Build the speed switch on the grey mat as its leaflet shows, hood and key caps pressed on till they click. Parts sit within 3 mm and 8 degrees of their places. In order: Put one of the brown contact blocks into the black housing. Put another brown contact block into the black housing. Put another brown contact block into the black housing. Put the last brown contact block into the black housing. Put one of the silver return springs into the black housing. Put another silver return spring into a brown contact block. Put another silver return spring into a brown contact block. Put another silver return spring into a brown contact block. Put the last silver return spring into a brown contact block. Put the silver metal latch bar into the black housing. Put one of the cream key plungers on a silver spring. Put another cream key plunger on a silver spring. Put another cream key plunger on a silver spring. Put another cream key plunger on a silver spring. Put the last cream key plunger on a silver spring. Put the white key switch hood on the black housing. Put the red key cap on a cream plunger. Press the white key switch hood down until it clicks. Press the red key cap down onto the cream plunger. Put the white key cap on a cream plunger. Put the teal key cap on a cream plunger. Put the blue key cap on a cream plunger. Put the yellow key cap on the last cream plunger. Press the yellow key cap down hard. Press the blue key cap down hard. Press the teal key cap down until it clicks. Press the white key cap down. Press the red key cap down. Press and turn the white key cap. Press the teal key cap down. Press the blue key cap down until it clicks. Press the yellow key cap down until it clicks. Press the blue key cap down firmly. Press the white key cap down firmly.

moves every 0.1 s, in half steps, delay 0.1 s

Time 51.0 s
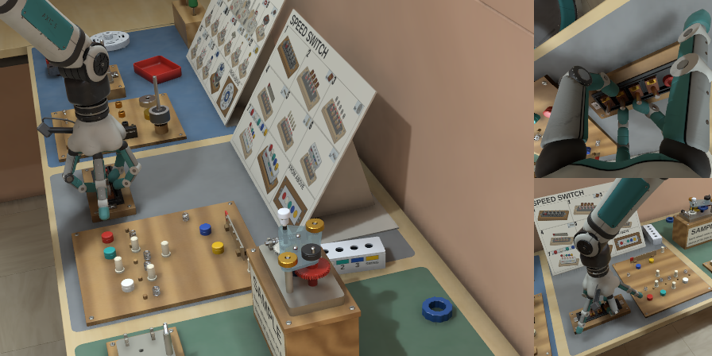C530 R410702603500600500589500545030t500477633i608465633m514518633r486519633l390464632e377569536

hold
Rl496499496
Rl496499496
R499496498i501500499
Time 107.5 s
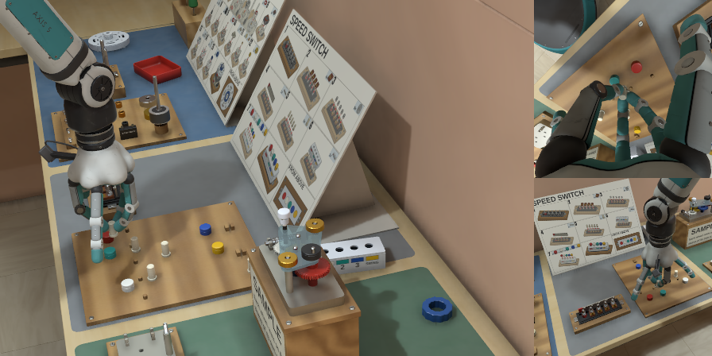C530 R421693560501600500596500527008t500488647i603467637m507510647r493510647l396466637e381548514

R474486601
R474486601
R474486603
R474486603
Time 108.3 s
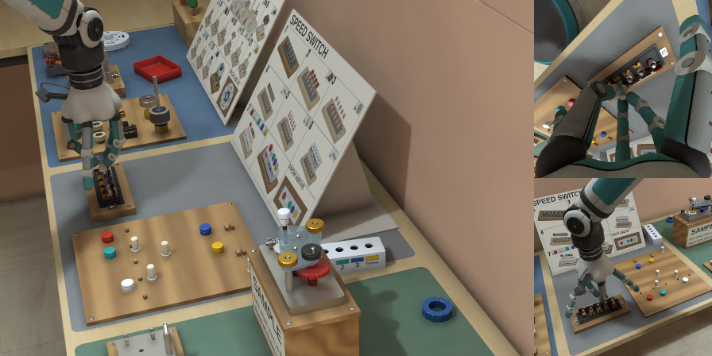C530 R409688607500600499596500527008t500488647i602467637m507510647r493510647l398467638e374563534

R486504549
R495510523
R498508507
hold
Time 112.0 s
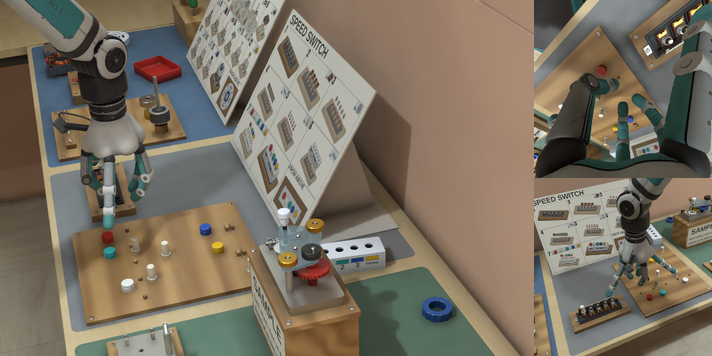C530 R425689571500600501596500528030t500477647i610464632m513519647r487518646l388464630e382552518

R542500388l498499498
R540500390
R536502398l499499499
R532506412
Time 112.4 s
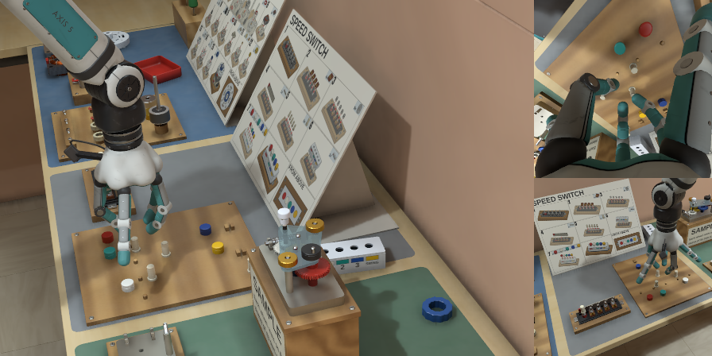C530 R435690547500600501596500528030t500477647i611464631m513519647r487518646l387463629e387547507

R521512441
R511516469
R503510489
hold
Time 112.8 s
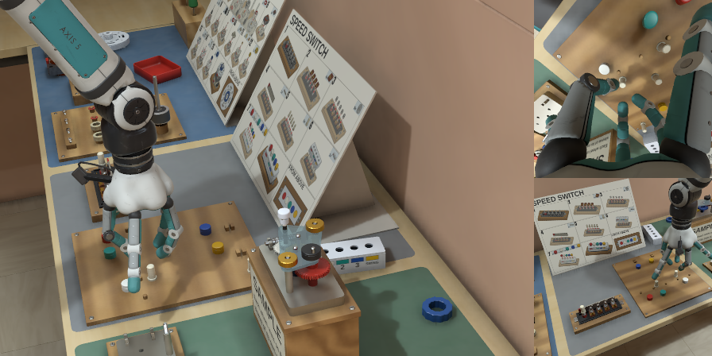C530 R439693536500600500596500528030t500477647i611464631m513519647r487518646l387463629e391547502

R499498498
hold
R499500498t500502500i502499498m499499500r501499500
R497512499t500505500m497496500r502497500
R497524499500502500500t500505500
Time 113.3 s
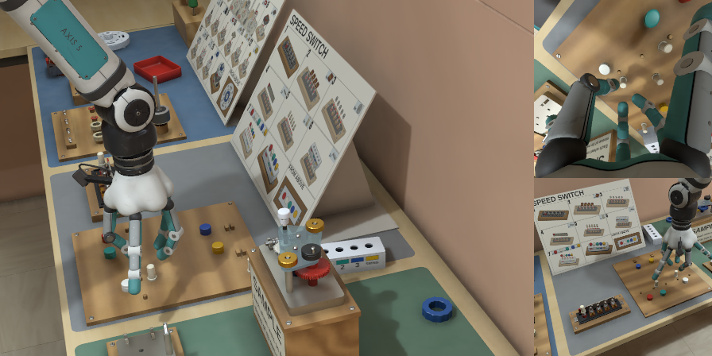C530 R439693536500600500596500528028t500478647i611464631m513518647r487518646l387463629e391547502

R499528498t500505500m497496500r503496500
R499526498t500505500m497496500r503496500
R499520498t500505500m497496500
R499512496t500505500m497495500r503496500
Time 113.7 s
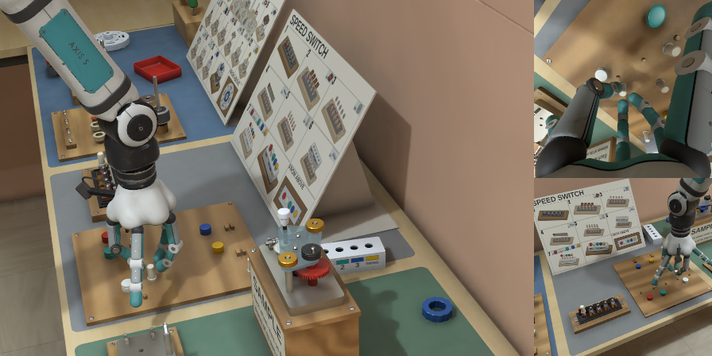C530 R439700536500600500596500527017t500485647i612464630m510513647r490514647l387463629e394551504

R499504496t500505500m497495500r503496500
Rt500505500m497495500r503496500
R497498499t500501499m499498499r501499499
Rt500504497i499500500m497497497r502497498l502501502
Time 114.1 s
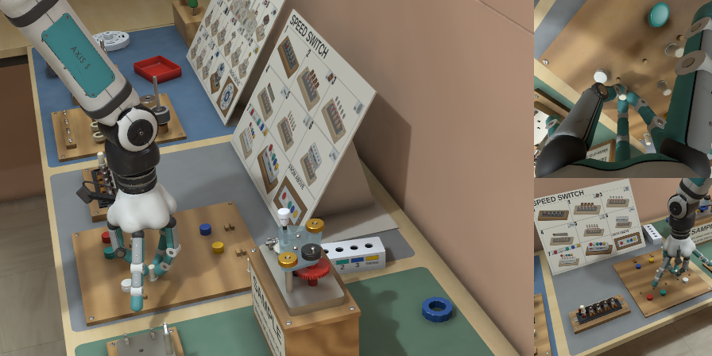C530 R439701536500600500596500527009t500489648i612464630m508510648r492511647l387463629e395552505

Ri498501502l504501503
Ri497501503l505502504
Rt500503498r502498498l504502504
R499496498i499500501l506502504
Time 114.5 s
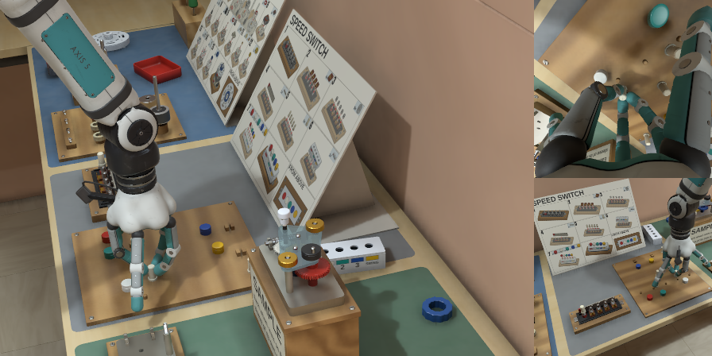C530 R439701536500600500596500527009t500489647i608465633m507510647r492511647l392465633e395552505

R498486501l506502505
R496474506i499501501l503501502
R486468530l502501502
R475468559
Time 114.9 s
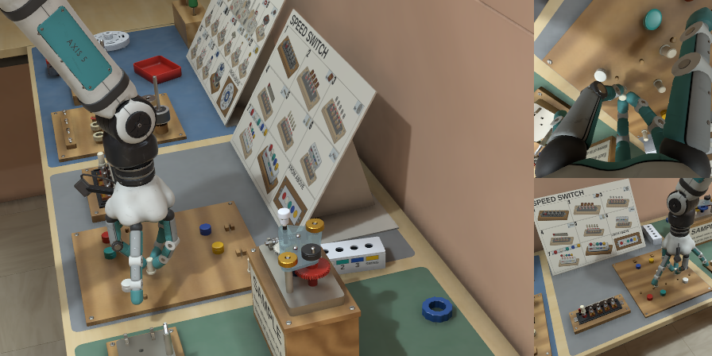C530 R438697538500600500596500527009t500489646i607465634m507510647r492511646l396466637e393550504

R466474584
R462480596
R459486600l500500499
R457486602
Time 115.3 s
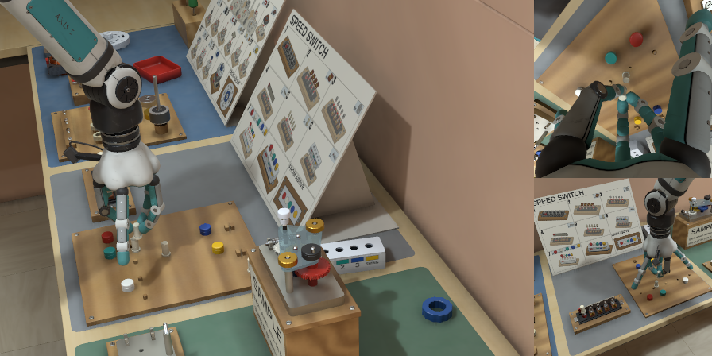C530 R431692557500600499596500527009t500489646i607466634m507510647r492511646l398467638e387550511

R457486602l500499500
R459486601
R459486601
R457486602
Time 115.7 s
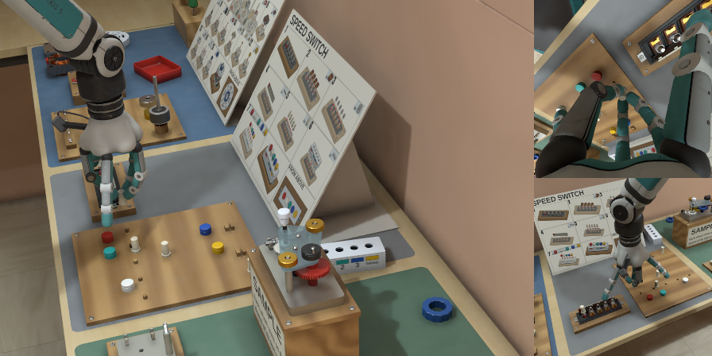C530 R420689584500600499596500527009t500489646i607466634m507510647r492511646l397466638e380555523

R457486600l499500499
R459488600
R462490592
R466494578l501501501
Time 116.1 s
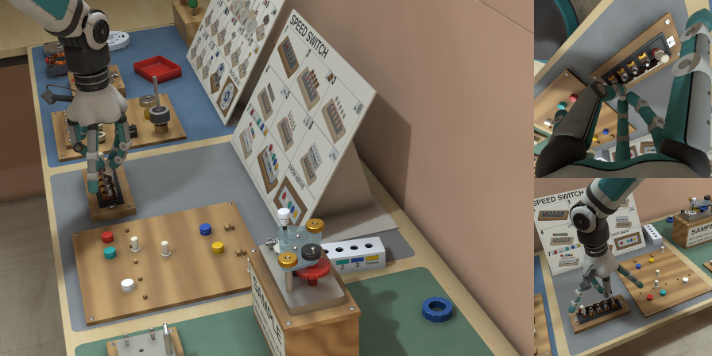C530 R412687604500600499596500527009t500489646i607466634m507510647r492511646l397466637e376561531

R479504551
R489512525
R496508508
hold
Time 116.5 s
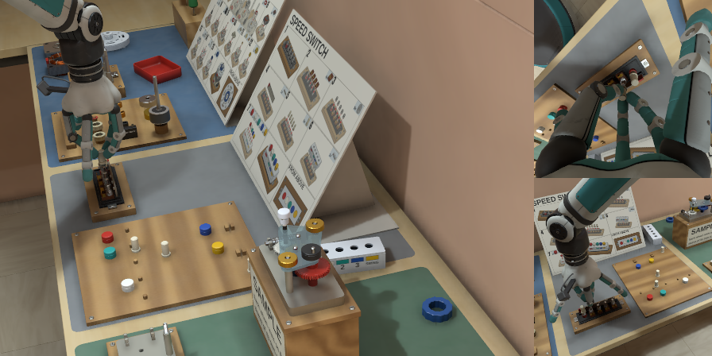C530 R408689614500600499596500527009t500489646i607466634m507510647r492511646l398467638e374568537

hold
hold
R497500499
R496502499
R497504499500498500500
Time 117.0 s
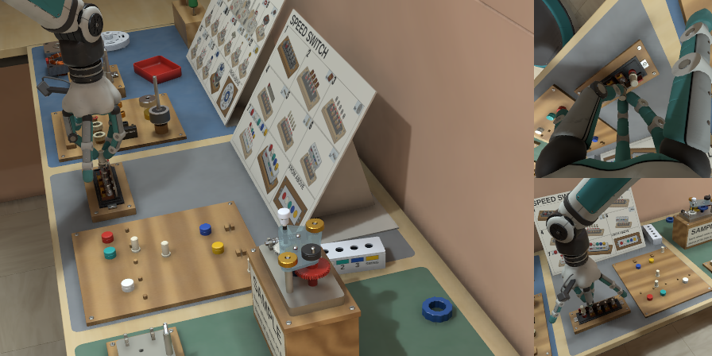C530 R408689614500600500596500527009t500489646i607466634m507510647r492511646l398467638e374568537

R499506498
R499508496
R499508496
R499506498
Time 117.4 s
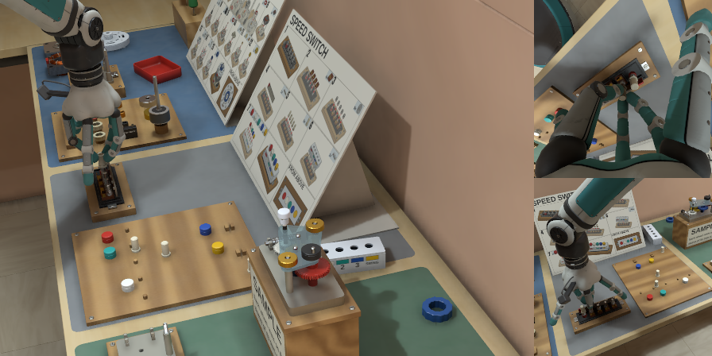C530 R408691614500600500596500528009t500489646i607466634m507510647r492511646l398467638e374569538

R499502498
hold
hold
hold
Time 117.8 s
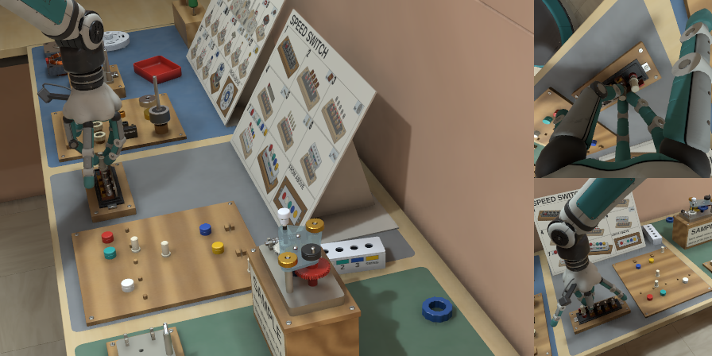C530 R408693614500600500596500528009t500489646i607466634m507510647r492511646l398467638e374570538

R499500498t500502499m499499499r501499499
R499502498t500499500m500499500r500499500
Rm500501500r500501500
Rt500499500m500501500r499501500
R497498497t500499500m501501500
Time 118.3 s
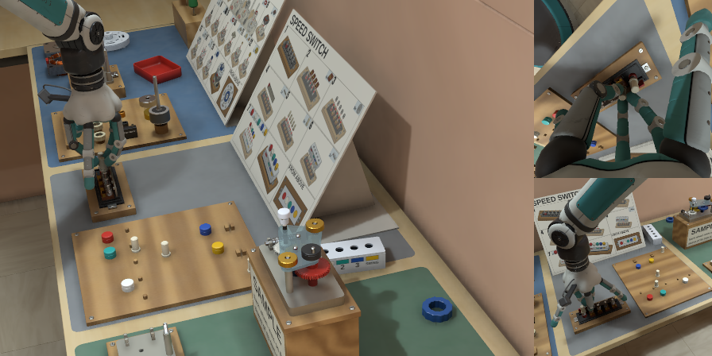C530 R408693614500600500596500528010t500487647i607466634m508510647r491511647l398467638e374570539

Rm501501500r499501500
Rt500495500m503504500r497504500l499500499
R499494498t500491500i503499497m505507500r495507500l494498496
R500484494i504498496m505507500l492497493
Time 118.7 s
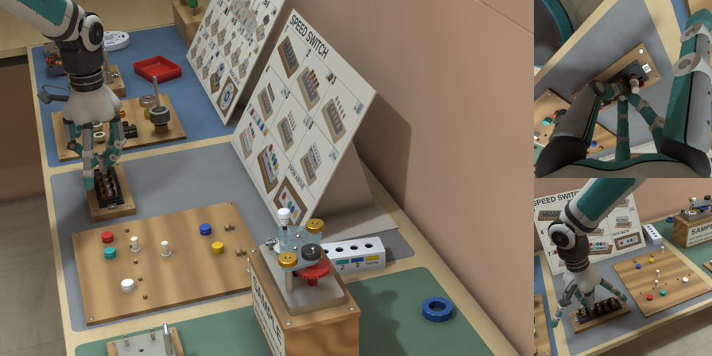C530 R408693614500600500596500528014t500485647i607466634m509512647r490513646l398467638e374570539

R504474486t500495500i505498496r498504500l492497493
R516474457l494498495
R527482426i502499498
R534492405l498499498
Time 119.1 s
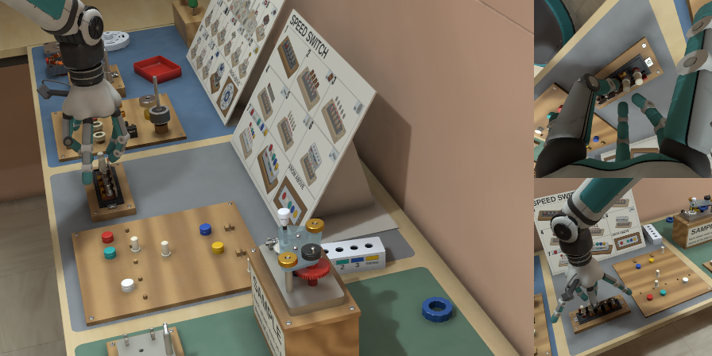C530 R409689610500600500596500527029t500478647i612464630m514518647r487519646l390464631e375566535

R537498393
R540502390
R540502390l497499497
R538502391
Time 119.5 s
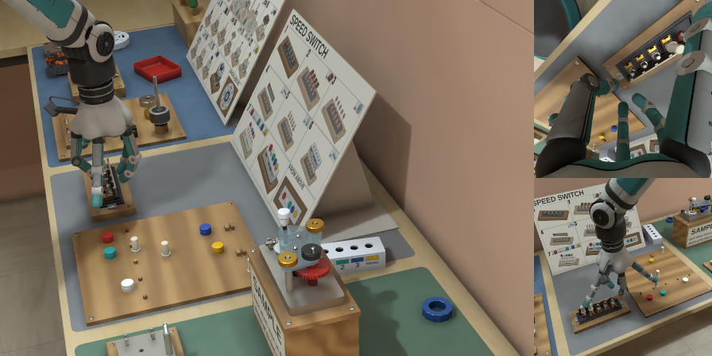C530 R418689588500600500596500528030t500477647i611464631m514519647r487519646l390464632e379556525

R539502393500500500500
R535504400
R531506412
R519512441
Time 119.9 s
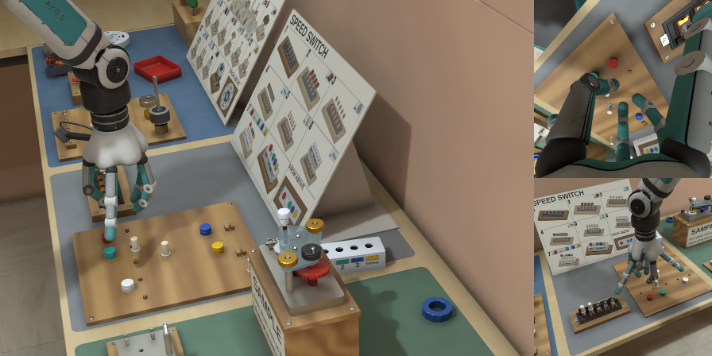C530 R427690565500600501596500527030t500477647i611464631m514519647r487519646l388464630e383550514

R510516472
R503510489
R499502496
hold
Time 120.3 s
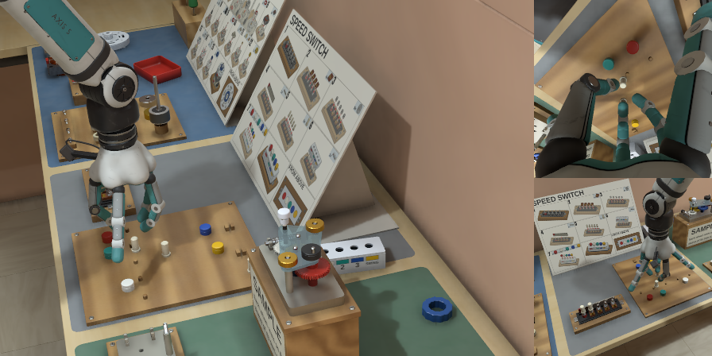C530 R430693557500600500596500528030t500477647i611464631m514519647r487519646l388463630e386550512

hold
R499510498t500502500m498498500r500499501l499500499
R499524498t500505500m496495500r502497501
R498530501t500505500r503496500
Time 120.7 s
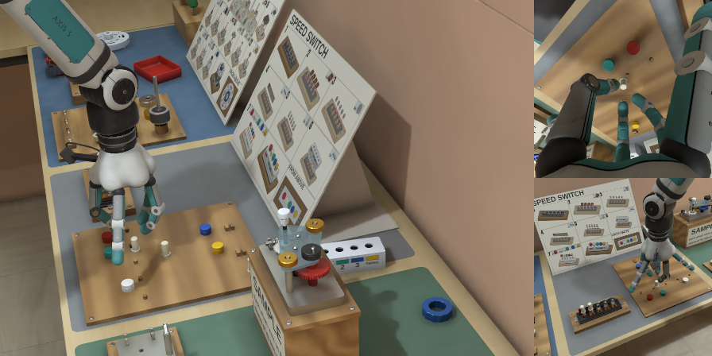C530 R430695557500600500596500528028t500478647i611464631m513518647r487519647l389464631e387550512

R498526501t500505500m496495500r504495500
R499520498t500505500m496495499r504495499
R499512496t500505500m496495500r503495500
Rt500505500m496495500r503495500
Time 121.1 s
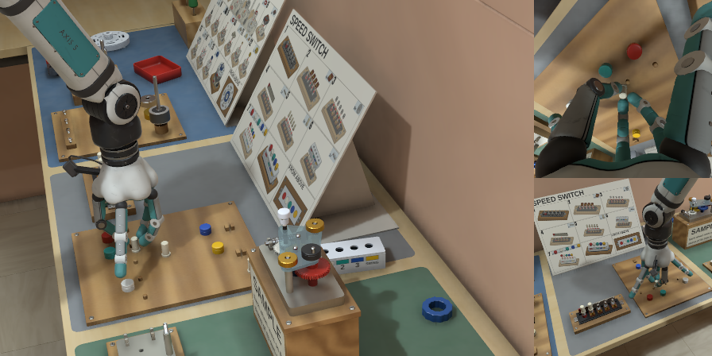C530 R430701557500600500596500528014t500485647i611464631m508512647r491513647l389464631e389554515

Rt500505500m497495500r503496500
R499498498t500501500m499498499r504495500
Rt500504497i501500499m497496497r502497497l499500499
Ri499501501r502497497l501500501
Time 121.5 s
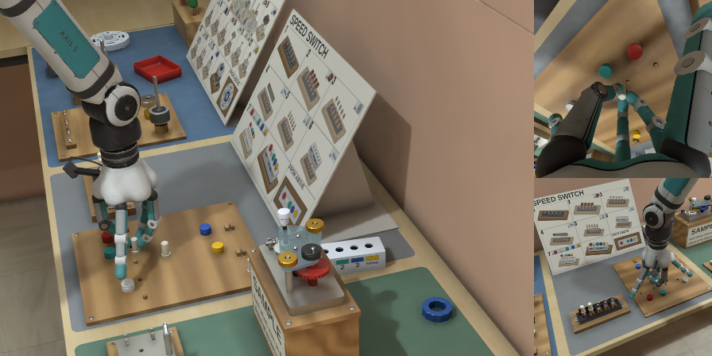C530 R430701557500600500596500528008t500487647i611464631m507509648r493510648l390464631e389554515

Ri497501502l502501502
Ri497501502r502498498l502501502
R499496498m498497498
R497486499
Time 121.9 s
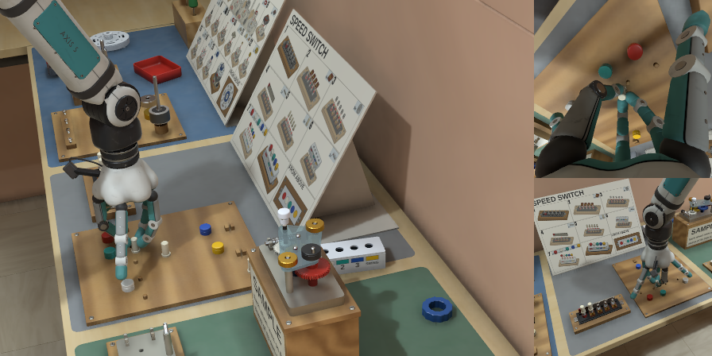C530 R430701557500600500596500528008t500488647i605466636m506509647r492510647l392465633e389554515

R496474506
R488466529i503499497l501500501
R478462555
R468470576
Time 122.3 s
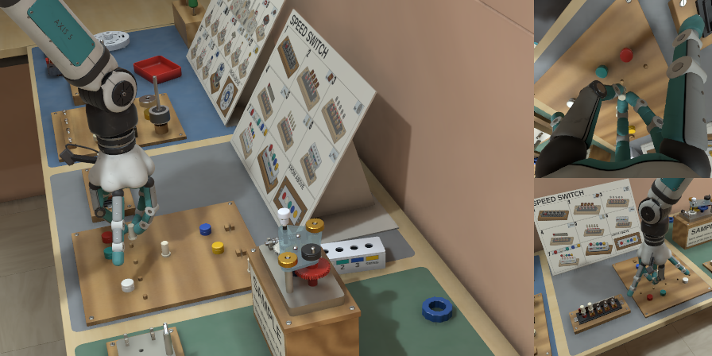C530 R428695562500600500596500527008t500488647i603467638m506509647r492510647l392465634e387552515

R464476589
R462480596
R460480597500502500500
R460480597
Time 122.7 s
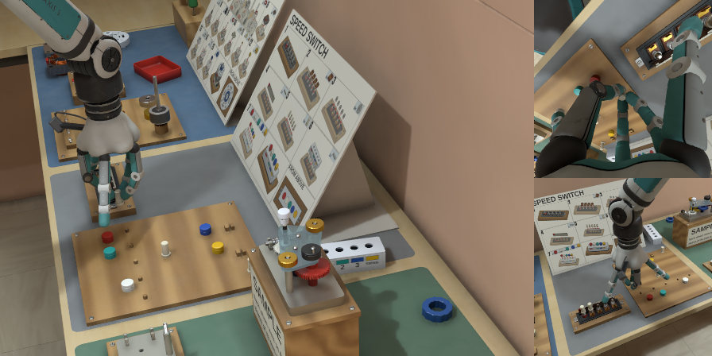C530 R420691582500600500596500527008t500488646i602467638m506509647r492510647l393465634e381554522

R462482596
R465486587
R469492573
R480502549
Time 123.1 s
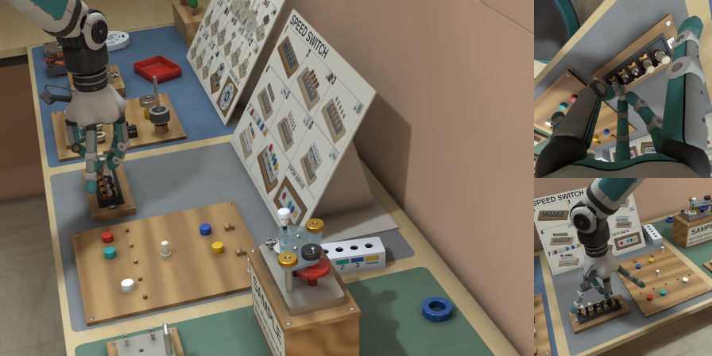C530 R412687603500600499596500527008t500488646i602467638m506509647r492510647l393465634e376560531

R490510522
R496506506
hold
hold
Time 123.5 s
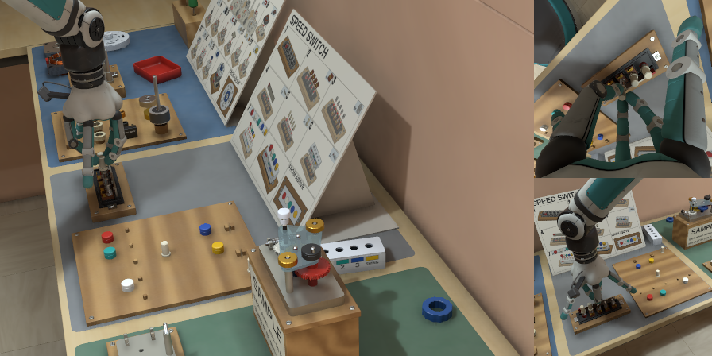C530 R410689608500600500596500527008t500488646i602467638m506509647r492510647l393465634e375565535

R499498498
hold
R500500500500498500500
R498504501
R497506499
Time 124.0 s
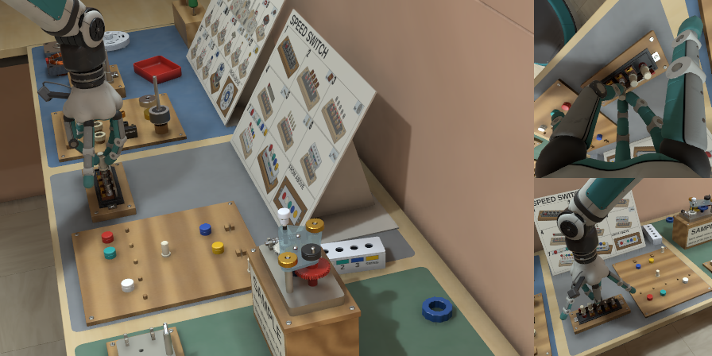C530 R410689609500600500596500527008t500488646i602467638m506509647r492510647l393465634e375565535

R497508499
R499508496
R499508496
R499504498
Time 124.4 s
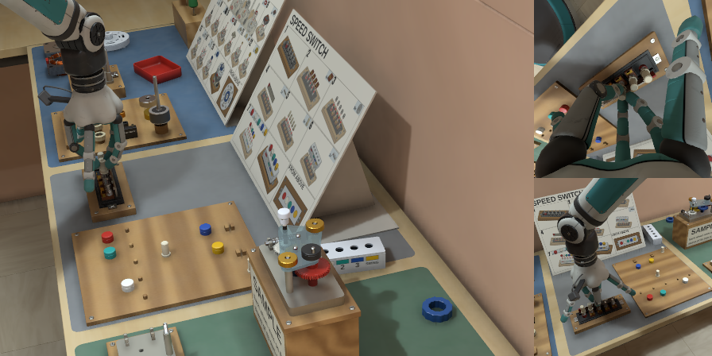C530 R410692609500600500596500527008t500488646i602467638m506509647r492510647l393465634e375566536

R499502498
hold
hold
hold
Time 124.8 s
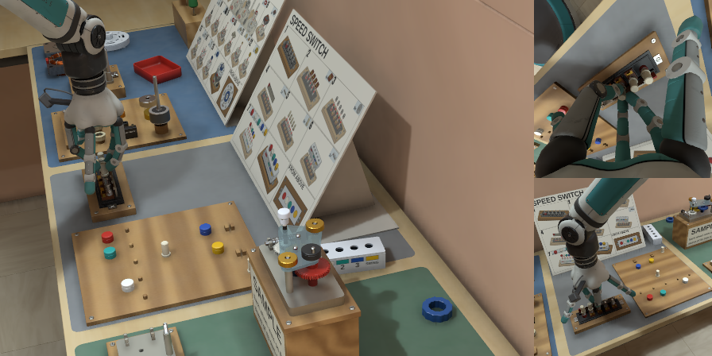C530 R410693609500600500596500527008t500488646i602467638m506509647r492510647l393465634e375567536

R499500498t500502499i502499498m499499499r501499499
R499502498t500501500i501500500m500499500r500499500
Rt500499500m500501500r500501500
Rm501501500r500501500
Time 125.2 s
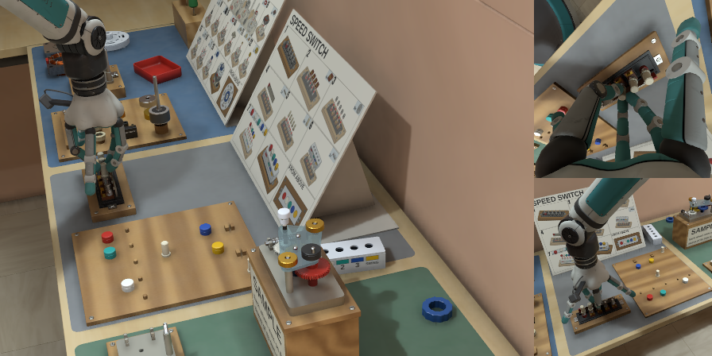C530 R410693609500600500596500527010t500487647i601467639m507510648r491511647l393465634e375567536

Rt500499500r499501500
Rt500498500i499500501m501501500r499501500
Rt500495500i499500501m503504500r497504500
R499494496t500492500i505498496m506508500r496506500l497499497
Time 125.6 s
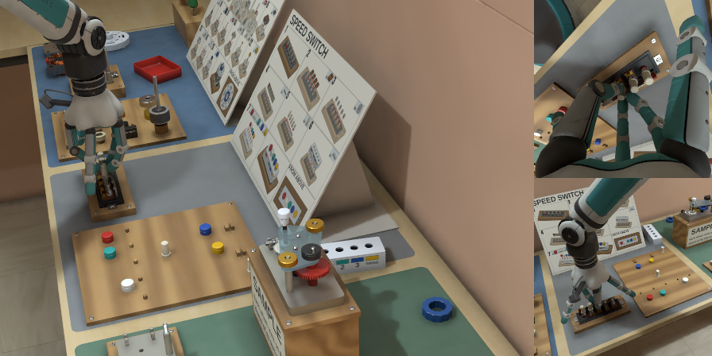C530 R410693609500600500596500527013t500485647i602467638m508511647r491512647l393465634e375567536

R499486496t500493500i507498494r496506500l496499496
R503478491i508497493m504505500
R517476467i507498494
R532480441i507498494
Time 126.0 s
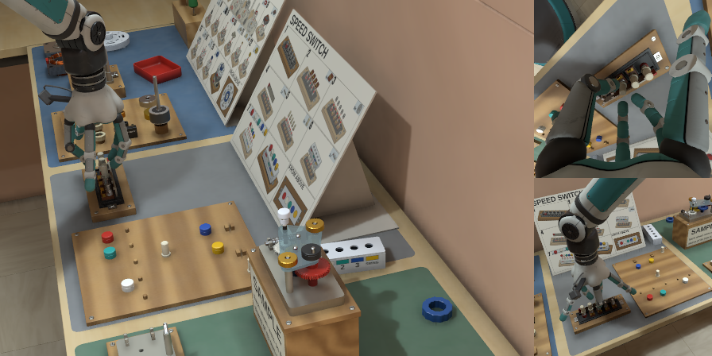C530 R411690607500600500596500528028t500478647i607465635m513518647r487518647l393465634e375566535

R542488423i504499496
R550496413i502499497
R550500408
R552502408500500500500
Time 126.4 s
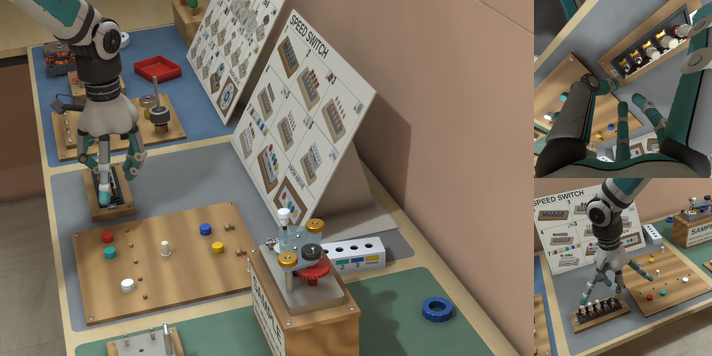C530 R421689590500600500596500527029t500477647i611464630m514518647r486518647l393466634e379558527

R552502408
R552502408i500500501
R552500408
R551500410i500500501
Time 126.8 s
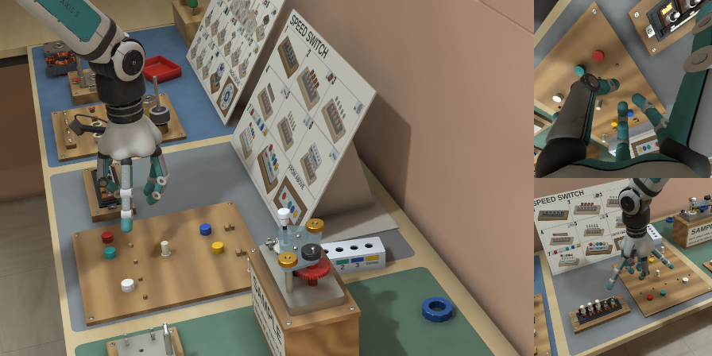C530 R433690570500600500596500528029t500477647i613463629m514518647r486518647l393466634e385553518

R545504418
R537508431
R524512457i501500499
R510514480
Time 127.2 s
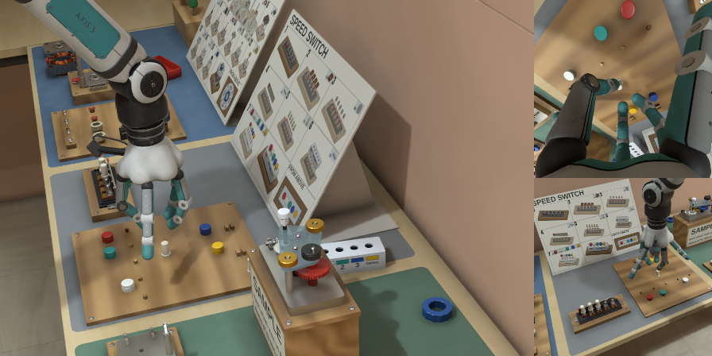C530 R442691554500600500596500528029t500477647i611464631m514518647r486518647l393466634e391552510

R501510491
Ri502499498
hold
hold
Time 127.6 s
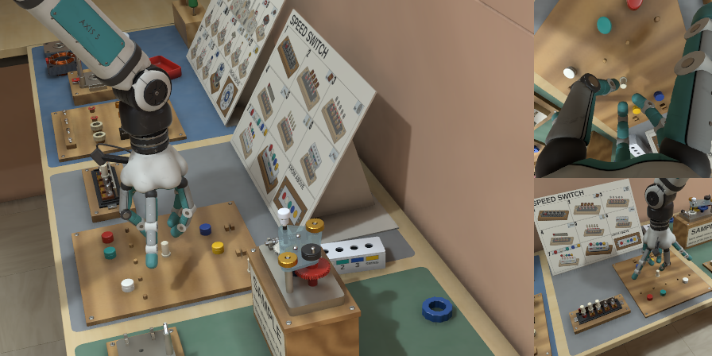C530 R443693552500600500596500528029t500477647i612464630m514518647r486518647l393466634e392553509

R499510498t500504500m497496500r503497500l494498495
R499524498t500505500m496495500r504495500
R499530498t500506500
R497526499t500506499m496494499r504495499
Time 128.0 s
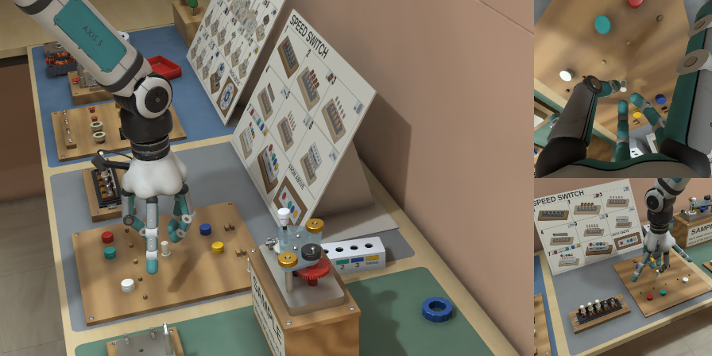C530 R443697552500600500596500528022t500481647i613463629m511515647r489516647l390464632e394554510

R497518499t500506499m496495499r504495499
R499510498t500505500m496495500r503495500
R499504498t500504501m497496500r503496500
Rt500500499m499499499r500499499
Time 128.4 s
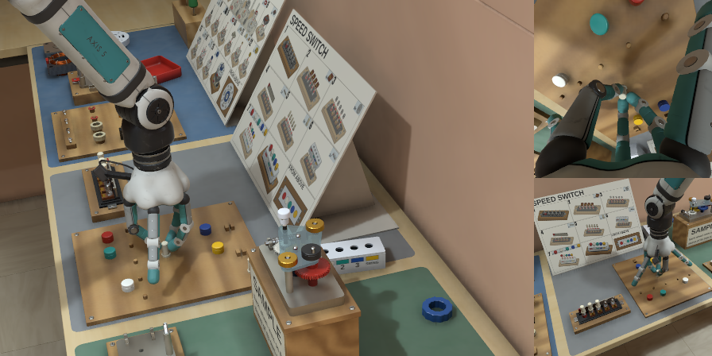C530 R443701552500600500596500528010t500487647i613463629m507510647r492511647l389464631e395557512

Rt500503497i498501502m498497497r502497497l500499500
Ri496501503l502500502
Rt500505498i495502504r503497498l503501503
Rt500504499i496501504m498498499r503498499l503501503
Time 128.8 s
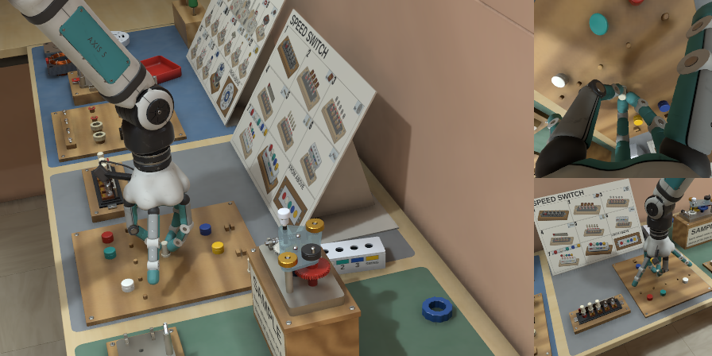C530 R443701552500600500596500528008t500487646i610464632m507509646r492510646l390464632e395557512

Ri494502505l503501502
R499496498m497497499r502497499
R498486501
R494474506
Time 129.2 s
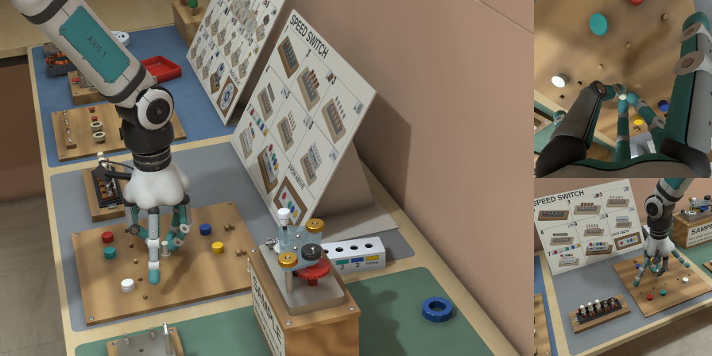C530 R443700553500600500596500528008t500488647i604466637m507510647r492510647l397466637e395557512

R479466528
R463464554i498501501r503497498l496499497
R451468577
R444476587
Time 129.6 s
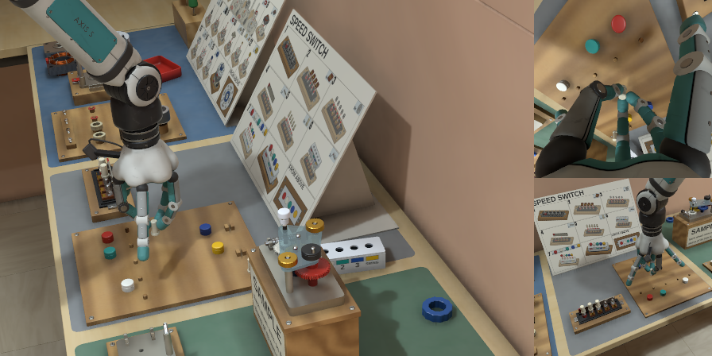C530 R437694561500600500596500528008t500488647i602467638m507509647r492510647l397466637e391554513

R441480591
R440482593
R440482593
R439482591
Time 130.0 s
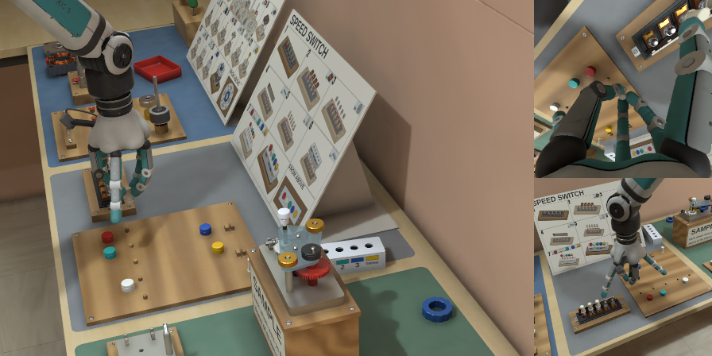C530 R424690583500600499596500528008t500488647i601467638m507509647r493510647l394466635e383555522

R444486585
R452492572
R469500548
R484510522
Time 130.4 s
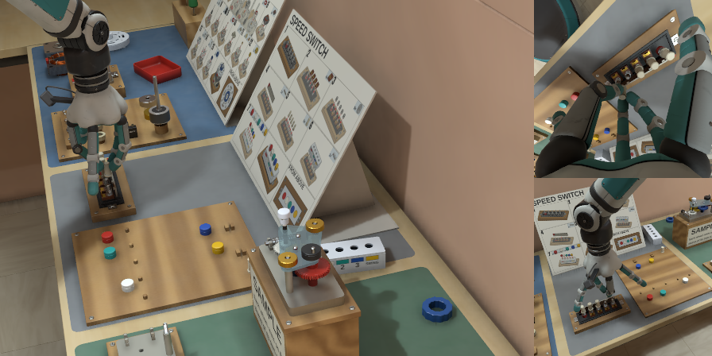C530 R413688601500600499596500528008t500488647i601467638m507509647r493510647l394466635e376560530

R494508506
hold
hold
R499500498
R500502500
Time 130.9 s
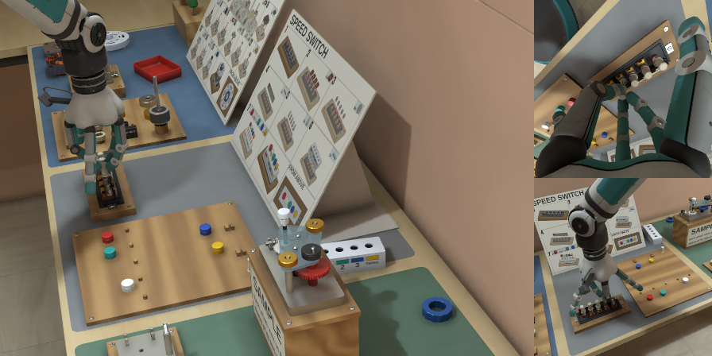C530 R411689603500600500596500528008t500488647i601467638m507509647r493510647l394466635e376562532

R499506498
R499506498
R499508498
R499508498
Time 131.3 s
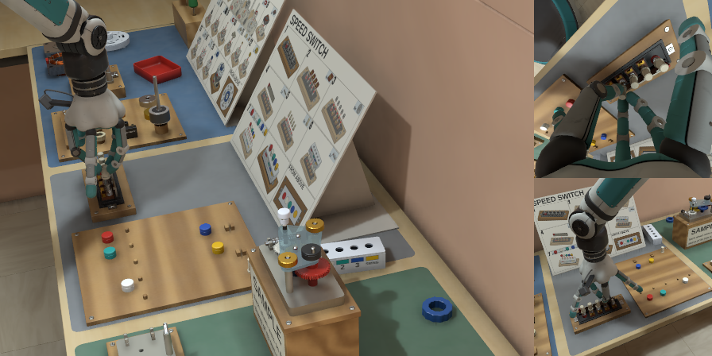C530 R411691603500600500596500528008t500488647i601467638m507509647r493510647l394466635e376563533

R499506496
R499502496
R499500498
hold
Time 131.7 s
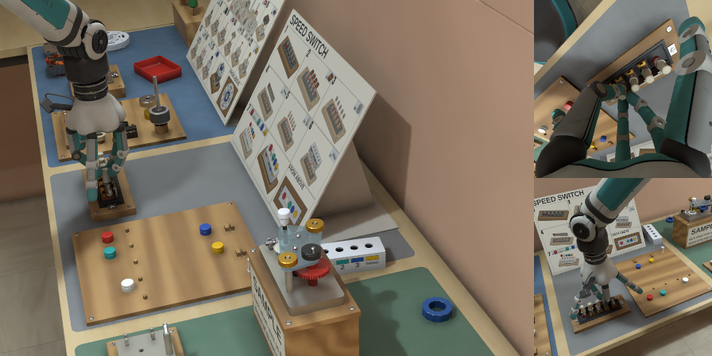C530 R412693603500600500596500528008t500488647i601467638m507509647r493510647l394466635e376564533

hold
hold
R499500498t500502499m498499499r501498499
Rt500501500m500499500r500499500
